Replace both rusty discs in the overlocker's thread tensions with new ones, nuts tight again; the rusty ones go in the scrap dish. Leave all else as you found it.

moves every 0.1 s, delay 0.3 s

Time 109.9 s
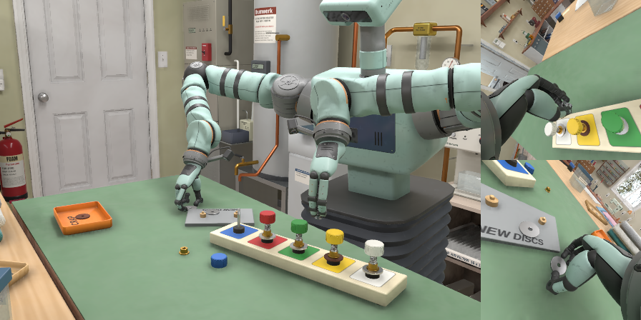C513 R469595538508600495444500417018t514517591i514559592m505537562e469519626 L534562445500600500525500597005t513470604i520451605m505453605e610509442

hold
Ri501496499
Ri501496499m500500497
hold
Rm500500497
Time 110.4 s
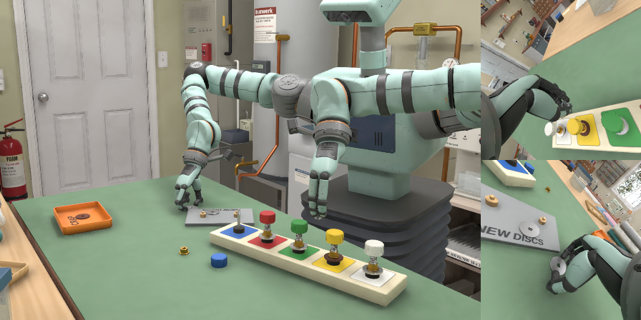C513 R469595538508600495444500417017t514518590i514558592m506537560e469519626 L534562445500600500525500597005t513470604i520451605m505452606e610509442

hold
hold
R501493500
R501486500
R501475500t499502499i500495498
R502466500
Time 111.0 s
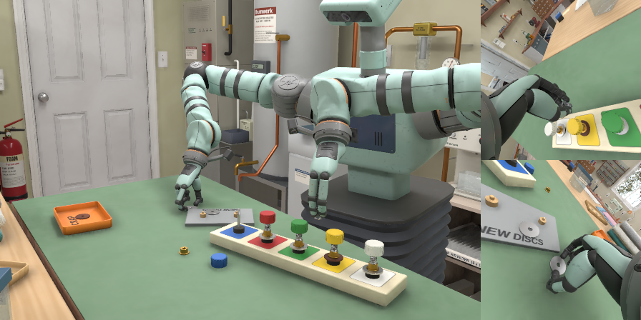C513 R469595538508600495444500417017t514518591i514558592m506537556e469519626 L534562445500600500525500597005t513470604i520451605m505452606e610509442

R502460499
R503457497500499500500
R508460489
R513466479500499499500
R518479468499499498500
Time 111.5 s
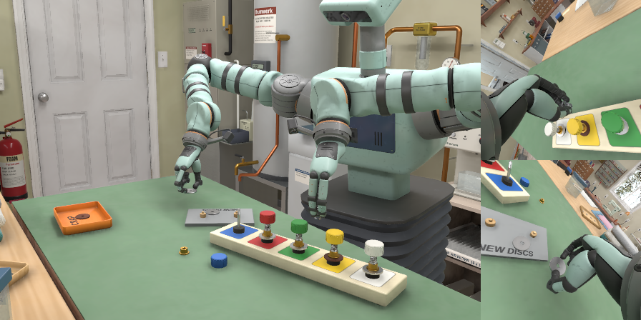C513 R469584537508600495444500417016t514518591i514557592m506537556e472512629 L534562445500600500525500597005t513470604i520451605m505452606e610509442

R523491459 Lt501495499m500502499
R525497455499499499500e479511448
R527498455498499498500
R527498456498499498500
R527499456498499499500
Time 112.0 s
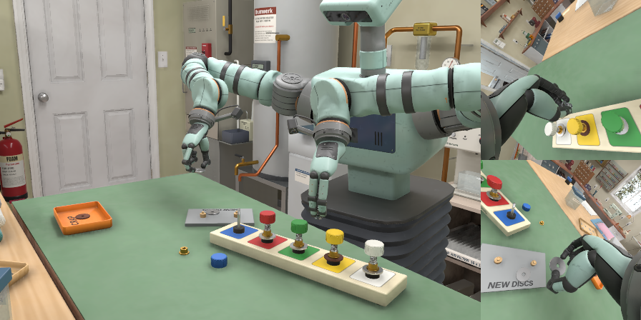C513 R477567524510599494445501416016t514518591i514557592m506537556e467512618 L534562445500600500525500597005t513470604i520451605m505452606e610509442

R527499456498499499500
R525499456498498499500
R522501461
R519504469499499499500
R512506482
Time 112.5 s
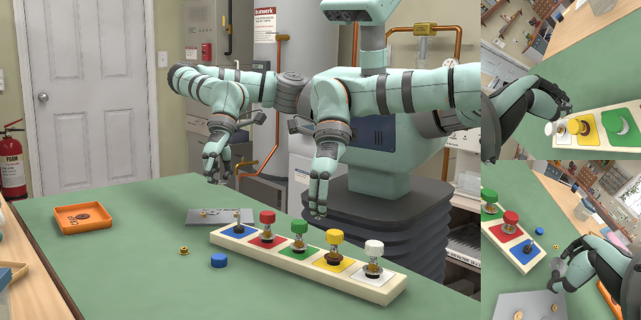C513 R491567499513599492447501415016t514518591i514557592m506537556e462517588 L534562445500600500525500597006t513470604i520451605m505453605e610509442

R506507493
R502504498
R500501500499500499500
hold
R501499501499500500500
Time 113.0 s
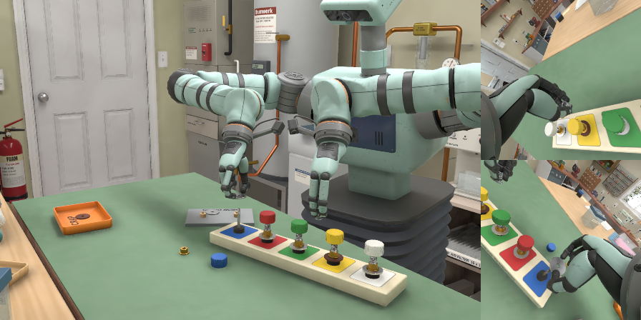C513 R500570484515599492449501414016t514518591i514557592m506537556e465521571 L534562445500600500525500597006t513470604i520451605m505453605e610509442

hold
hold
hold
hold
hold
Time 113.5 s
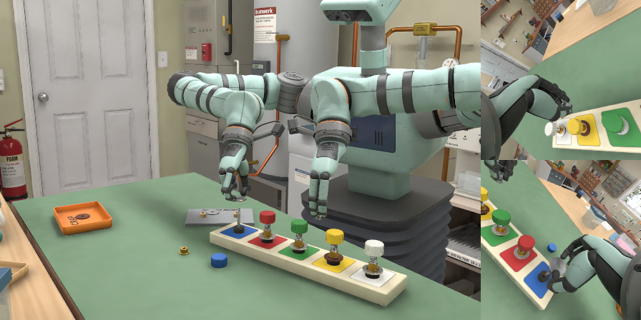C513 R500571484516598491449500414016t514518591i514557592m506537556e465522571 L534562445500600500525500597006t513470604i520451605m505453605e610509442

R500499501
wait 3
R501504502
R502509502
R502509501
R501507501
R501506501
R501506501
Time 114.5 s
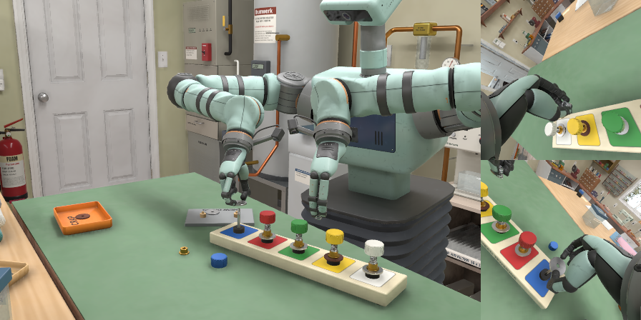C513 R500574484516598491449500414016t514518591i514557592m506537556e464524571 L534562445500600500525500597006t513470604i520451605m505453605e610509442

R501509501
R501513501
R500515501
R501514501 Lt500495498
R501510501
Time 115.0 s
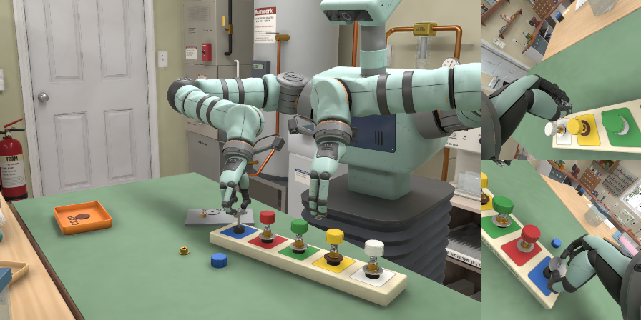C513 R500579484515598491449500414016t514518591i514557592m506537556e464527571 L534562445500600500525500597006t513470604i520451605m505453605e610509442

R501506501i501497499
R501503501t500501500i500499500
R501501501t500499500i500501500
Rt500498500i500501500
Rt500497500i500502500
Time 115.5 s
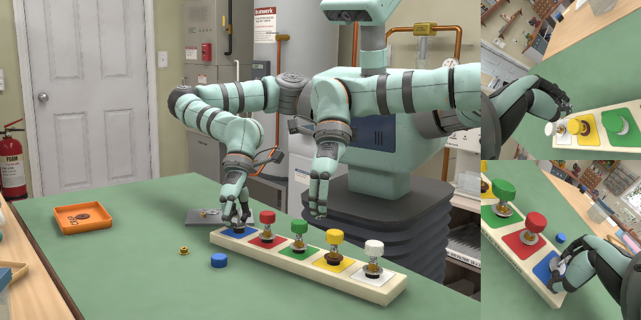C513 R500586484516598491449500414016t514519591i514558592m506537556e465532571 L534562445500600500525500597005t513470604i520451605m505453605e610509442

Rt499495500i499506500m500500502
Rt499495500i499508500m500500504
Rm500500505
R500496501e500495499
R500491501m500500503
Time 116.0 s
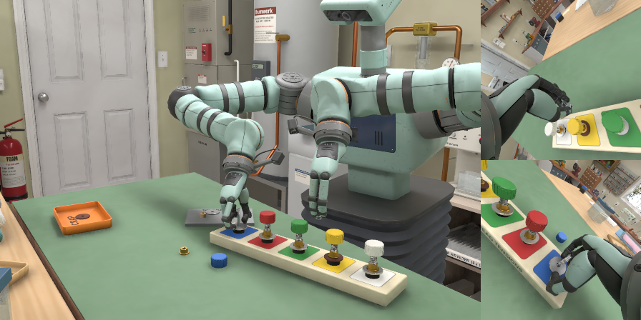C513 R500586484516598491449500414022t513515591i514562592m506537557e465532571 L534562445500600500525500597005t513470604i520451605m505453605e610509442

R501484501
R501476500
R501471501
R501469501
R497471499t501504500i500496500
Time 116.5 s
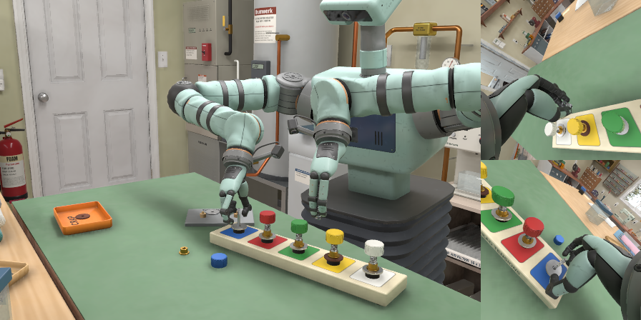C513 R500583484516598490449500414027t513512591i513567592m506537562e464529571 L534562445500600500525500597005t513470604i520451605m505453605e610509442

R485479494t501505500i500495500
R472487488i501495500
R460493482i501495500
R454501480
R457513482t500501500i500497500
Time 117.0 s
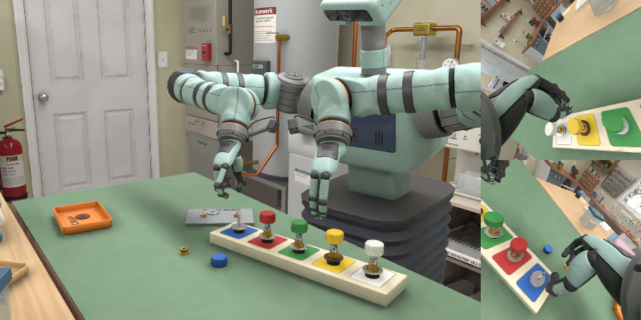C513 R495568482516598491449500414022t514515591i513563592m506537562e464521572 L535562445500600500525500597005t513470604i520451605m505453605e610509442

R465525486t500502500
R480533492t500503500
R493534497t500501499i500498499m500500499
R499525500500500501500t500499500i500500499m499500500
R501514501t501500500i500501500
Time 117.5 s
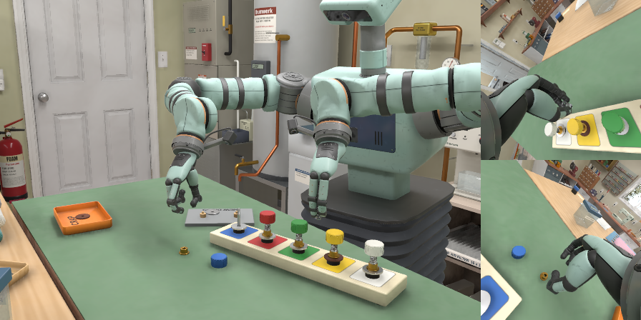C513 R474575472516598491449501414016t514518591i514558592m506537562e465526570 L534562445500600500525500597005t513470604i520451605m505453605e610509442

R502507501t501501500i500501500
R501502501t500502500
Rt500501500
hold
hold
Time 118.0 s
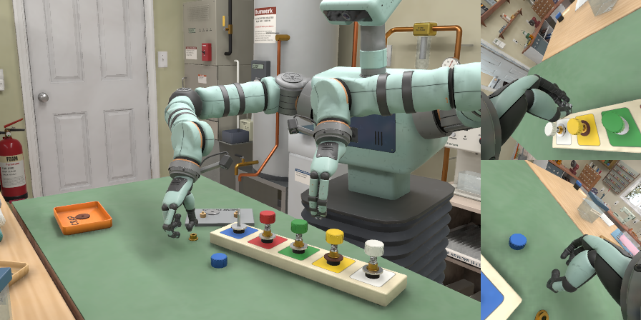C513 R473586472515598491449500414015t514520590i514558591m505537562e465533569 L534562445500600500525500597005t513470604i520451605m505453605e610509442

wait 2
R502498507
R504498514
R505499524
R506499533
R507498537
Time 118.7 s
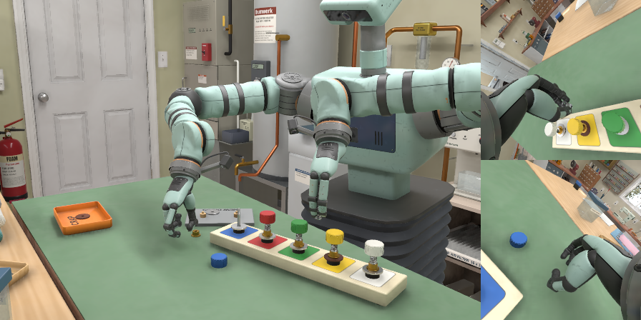C513 R473586474515598491449500414015t514520591i514558591m505537562e465533570 L534562445500600500525500597005t513470604i520451605m505453605e610509442

R507498537e496492529
R505499527
R504499516
R502499508
R501498504
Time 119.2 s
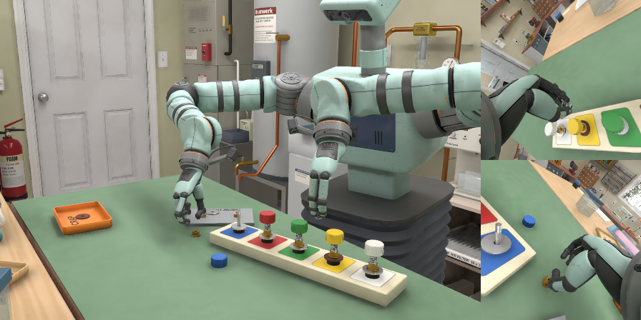C513 R476585491515598490449499414015t514520591i514558591m505537562e462531585 L534562445500600500525500597005t513470604i520451605m505453605e610509442

hold
hold
hold
hold
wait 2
Lt502495499
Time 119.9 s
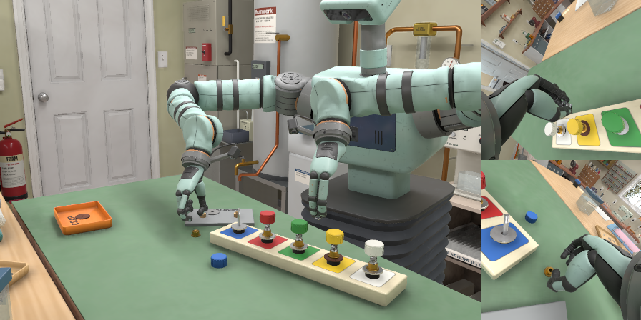C513 R476586494515598491449500414015t514520591i514558591m505537562e461530589 L534562445500600500525500597005t513470604i520451605m505453605e610509442

hold
R501499500
hold
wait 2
R501503500
R501509500
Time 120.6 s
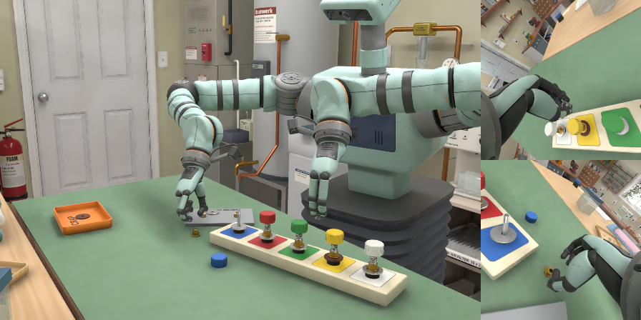C513 R476586494515598491449500414015t514520591i514558591m505537562e461530589 L534562445500600500525500597006t514470604i520451605m505453605e610509442

R501513501
R501515501t500503500i500498500m501500500
R501513501t500505500i500495500
R501509501
R501504501i500495500
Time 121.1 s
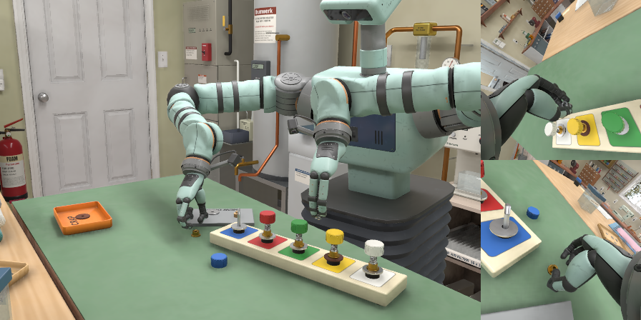C513 R477590494515598491449500414015t514520591i514558591m505537562e462532589 L534562445500600500525500597006t514470604i520451605m505453605e610509442

R501501500i500495500
Rt500502500
Ri500495500
R501498501t501503500i501495500
Rt500500499i500499499 Lt500495498
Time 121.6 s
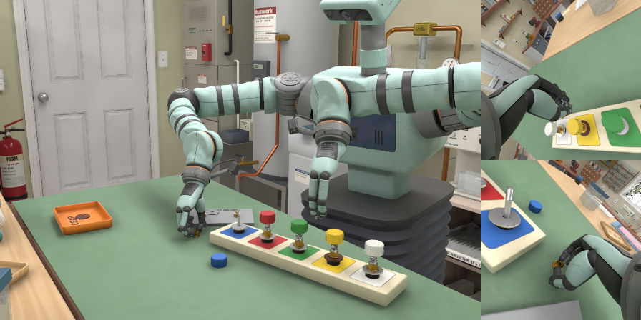C513 R476595494515598491449500414006t514525591i515551591m506537562e462535589 L534562445500600500525500597006t514470604i520451605m505453605e610509442

R501497501t501502498i501498498m500500499
R501493501t501505497i501496497m500500497
R501487500
R501477500t500506498i501494498m500500497
R501468501m500500497
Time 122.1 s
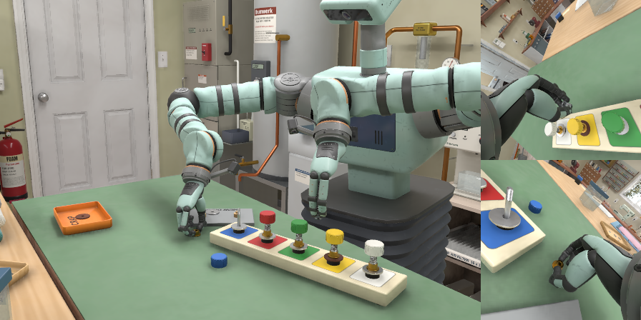C513 R476594494515598491449500414004t515526590i515549591m506537562e462535589 L534562445500600500525500597006t513470604i520451605m505453605e610509442

R502462500
R505459499i501494497m500500497
R512461496
R520466491
R532478485m500500498
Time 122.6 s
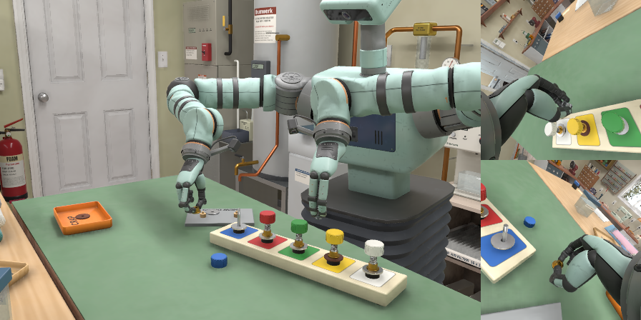C513 R477579494515598491449500414003t515527590i516549592m506537557e461528589 L534562445500600500525500597006t513470604i520451605m505453605e610509442

R540490482e505494466
R538498483e506497467
R532503487t501506498m500501498
R521505493
R510506497
